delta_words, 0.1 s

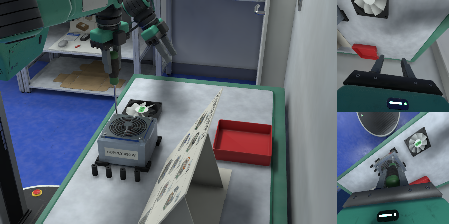R -162 525 1129, 1 100 0, 59 0 81, 29. L 5 593 1361, 54 82 -17, 30 0 95, 50. Base. Camera 795, 0 52 86, 100 0 0

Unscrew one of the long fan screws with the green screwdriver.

R right 1 cw 26 close 29 L right 0 B500500500
